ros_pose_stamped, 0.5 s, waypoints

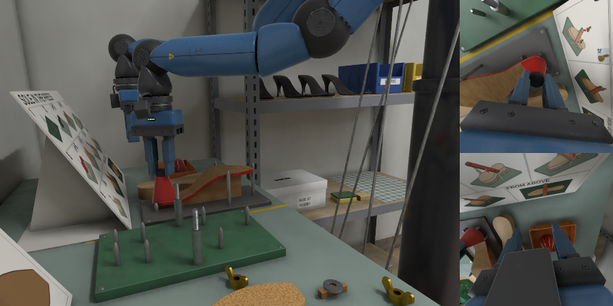R 628 -272 959, 0 0 -100, 14 -99 0, 56. L 560 -60 916, 0 0 -100, 89 -46 0, 26. Base. Camera 561 589 1083, -22 -95 -21, -97 23 -3
right_pose: {position: {x: 0.6281, y: -0.2722, z: 0.9589}, orientation: {x: -0.998, y: -0.069, z: 0.001, w: 0.002}}
right_gripper: {position: 0.0561}
left_pose: {position: {x: 0.5600, y: -0.0600, z: 0.9162}, orientation: {x: -0.854, y: -0.520, z: 0.001, w: 0.001}}
left_gripper: {position: 0.0263}
base: {forward: 0.0000, left: 0.0000, turn_left: 0.000}

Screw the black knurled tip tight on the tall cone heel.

right_pose: {position: {x: 0.6285, y: -0.2720, z: 0.9586}, orientation: {x: -0.998, y: -0.069, z: 0.001, w: 0.002}}
left_pose: {position: {x: 0.5603, y: -0.0600, z: 0.9157}, orientation: {x: -0.994, y: -0.114, z: 0.000, w: 0.000}}
left_gripper: {position: 0.0000}
